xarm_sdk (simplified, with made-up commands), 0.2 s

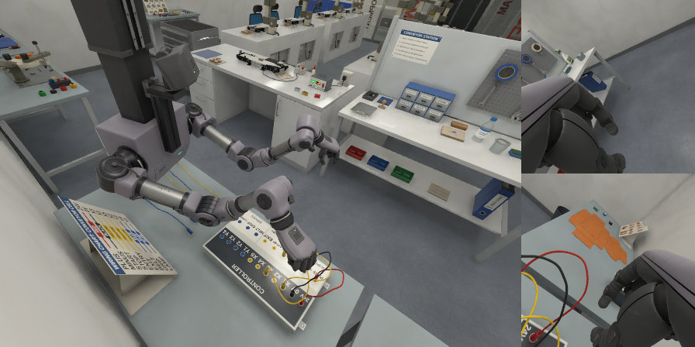R 707 -244 297, 12 -17 -98, 92 -34 18, 12, tips 15 28 124, 22 65 125, 5 43 75, -11 40 66, -27 38 59. L 707 271 285, 11 14 -98, -92 -37 -15, 11, tips 15 -28 124, 22 -65 126, 5 -44 74, -11 -40 66, -27 -37 60. Base. Camera 680 -587 936, -23 69 -68, 93 37 6
right.set_servo_cartesian([707.5, -243.5, 297.3, 169.7, 6.7, 68.6])
right.set_gripper_position(103)
right.move_thumb(15.3, 27.5, 124.0)
right.move_index(22.1, 65.2, 125.1)
right.move_middle(5.0, 43.2, 74.6)
right.move_ring(-11.3, 40.0, 65.9)
right.move_little(-27.1, 37.8, 59.4)
left.set_servo_cartesian([706.6, 270.8, 284.5, -171.1, 4.8, -67.2])
left.set_gripper_position(102)
left.move_thumb(15.1, -27.8, 124.3)
left.move_index(22.0, -65.0, 126.0)
left.move_middle(5.0, -43.6, 74.4)
left.move_ring(-11.3, -40.2, 66.2)
left.move_little(-27.0, -37.4, 59.6)
base.move(0.0, 0.0, 0.0)

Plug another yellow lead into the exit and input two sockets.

right.set_servo_cartesian([709.5, -243.5, 301.3, 171.0, 13.0, 74.8])
right.set_gripper_position(107)
right.move_thumb(15.3, 27.4, 124.0)
right.move_index(21.8, 65.7, 125.1)
right.move_middle(5.0, 43.2, 74.7)
right.move_ring(-11.5, 39.9, 65.9)
right.move_little(-26.7, 37.9, 59.5)
left.set_servo_cartesian([709.3, 250.1, 296.1, -171.4, 12.4, -71.7])
left.move_thumb(15.0, -27.5, 124.1)
left.move_index(22.2, -65.8, 125.7)
left.move_middle(5.0, -43.3, 74.3)
left.move_ring(-11.5, -40.2, 66.3)
left.move_little(-27.2, -37.4, 59.0)
